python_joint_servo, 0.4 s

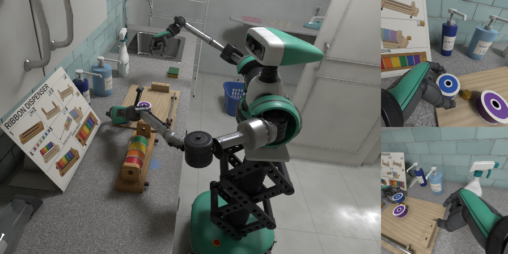R joints 67 73 -36 75 110 -74 10, 553 -413 1114, -1 64 -77, 100 1 0, 22, tips 15 21 125, 15 73 125, 6 43 74, -10 40 66, -21 39 60. L joints 88 33 -90 82 72 -30 71, 643 -12 955, 1 -68 -73, -100 0 -1, 80, tips 15 1 124, 24 -94 125, 6 -94 125, -10 -41 66, -21 -39 59. Torso joints 249. Base. Camera 366 1059 1725, -3 -81 -59, -99 -5 13
right.servo_j([1.177, 1.267, -0.626, 1.304, 1.927, -1.291, 0.181])
right.gripper.move(0.022)
right.move_thumb(0.015, 0.021, 0.125)
right.move_index(0.015, 0.073, 0.125)
right.move_middle(0.006, 0.043, 0.074)
right.move_ring(-0.010, 0.040, 0.066)
right.move_little(-0.021, 0.039, 0.060)
left.servo_j([1.531, 0.583, -1.575, 1.427, 1.256, -0.519, 1.231])
left.gripper.move(0.080)
left.move_thumb(0.015, 0.001, 0.124)
left.move_index(0.024, -0.094, 0.125)
left.move_middle(0.006, -0.094, 0.125)
left.move_ring(-0.010, -0.041, 0.066)
left.move_little(-0.021, -0.039, 0.059)
torso.move(0.249)
base.move(0.000, 0.000, 0.000)

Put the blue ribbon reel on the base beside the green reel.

right.move_thumb(0.015, 0.020, 0.124)
right.move_index(0.015, 0.072, 0.125)
left.servo_j([1.529, 0.586, -1.576, 1.430, 1.250, -0.518, 1.236])
left.gripper.move(0.069)
left.move_thumb(0.014, -0.007, 0.124)
left.move_index(0.024, -0.085, 0.125)
left.move_middle(0.006, -0.086, 0.125)
